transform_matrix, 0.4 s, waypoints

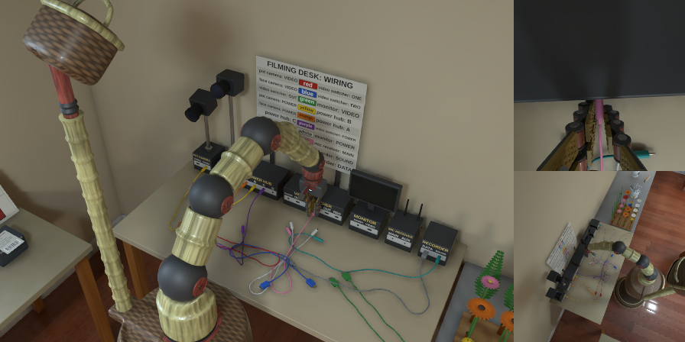R 737 -47 913, 15 0 -99, 0 -100 0, 11. Base. Camera -595 -626 2271, 66 41 -63, 52 -85 -1
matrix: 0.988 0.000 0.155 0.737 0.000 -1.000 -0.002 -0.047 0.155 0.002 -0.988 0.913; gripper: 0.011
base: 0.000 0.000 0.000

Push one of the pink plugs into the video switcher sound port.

matrix: 0.987 0.000 0.158 0.738 -0.001 -1.000 0.003 -0.047 0.158 -0.003 -0.987 0.912; gripper: 0.026
